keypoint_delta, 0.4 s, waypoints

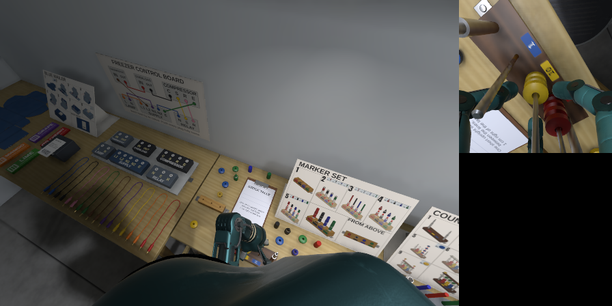R 73 812 192, 1 100 0, -100 1 2, 45, tips 0 -31 153, 27 15 153, -27 15 153. Base. Head -35 52. Camera 1687, 0 79 62, 100 0 0

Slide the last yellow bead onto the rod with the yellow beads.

R497390509504501504495500503t500501500i499500500m500500500 B500500500 E500500
